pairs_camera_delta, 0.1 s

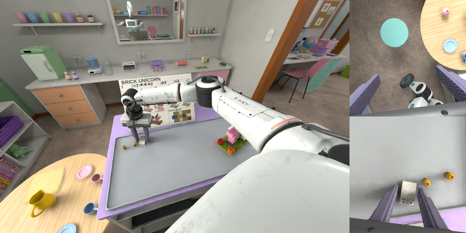R -173 124 638, 0 76 65, -100 -3 4, 46. L -510 423 44, 0 76 65, -7 -65 76, 128. Base. Head -37 40. Camera 531, 0 -76 -65

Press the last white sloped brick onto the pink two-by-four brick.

R: position x=+0 y=+3 z=+3 rotation rx=+0.0 ry=+0.0 rz=+0.0 | L: position x=+0 y=+0 z=+0 | base forward=+0 left=+0 turn_left=+0.0 | head pan=+0.1 tilt=+0.0
